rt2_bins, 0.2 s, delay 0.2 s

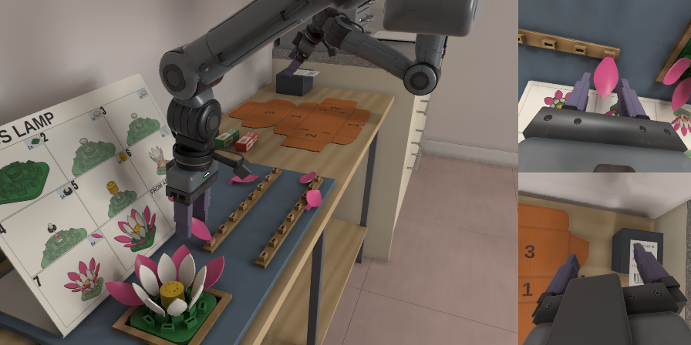R 494 -309 133, 60 -11 -79, 27 -90 33, 94. L 276 583 61, 11 1 -99, -8 100 0, 46. Base. Camera -158 1121 512, 43 -78 -46, -88 -48 0

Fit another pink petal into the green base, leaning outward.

0 128 128 128 128 128 128 0 127 128 124 128 128 130 176 128 128 128
